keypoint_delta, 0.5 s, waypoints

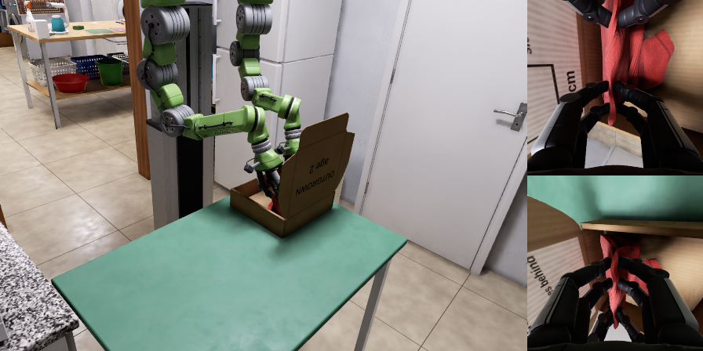R 97 645 1067, 41 89 -21, -65 45 61, 2, tips 18 -10 146, 18 9 146, -18 9 147, -18 -9 148. L 177 646 1154, 24 89 -39, -65 44 61, 2, tips 19 4 147, 18 -14 148, -18 -10 147, -18 7 146. Base. Camera 747, 4 48 88, 100 -7 0

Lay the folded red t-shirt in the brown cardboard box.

R490508509495504504500499499t500515493i500479489m500473486r500528485 L491507509500500499495505505t500482490i500529485m500525487r500478488
